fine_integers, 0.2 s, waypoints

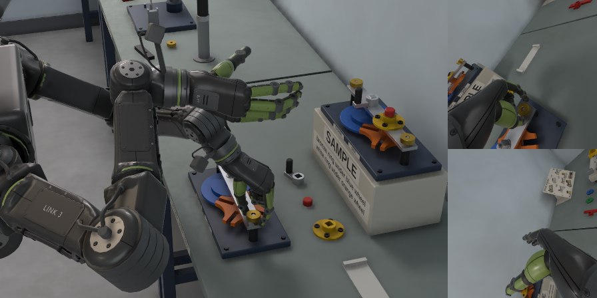R 489 -225 482, 90 44 4, 43 -88 -21, 96, tips 15 -12 123, 21 106 124, 4 106 125, -13 107 122, -28 104 102. L 509 -88 81, 0 0 -100, -87 50 0, 12, tips 1 -29 125, 28 -67 125, 6 -44 70, -10 -42 62, -22 -41 56. Base. Camera 142 -1241 1027, 22 81 -54, 96 -26 -1
48933,-22528,48199,-18907,-2256,-18646,9600,1494,-1203,12306,2111,10564,12424,394,10632,12533,-1255,10667,12163,-2815,10435,10223,50908,-8812,8149,15698,-27198,49,1186,97,-2889,12493,2818,-6719,12535,645,-4432,7023,-978,-4206,6172,-2199,-4075,5557,0,0,0

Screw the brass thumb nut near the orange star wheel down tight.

48895,-22541,48220,-18901,-2271,-18663,9600,1492,-1200,12307,2112,10562,12425,393,10631,12533,-1256,10666,12164,-2816,10434,10224,50880,-8820,8218,15791,-27129,36,604,1604,-3523,12273,1579,-6014,12341,643,-4432,7033,-982,-4200,6012,-2182,-4076,5561,-2,-7,-2
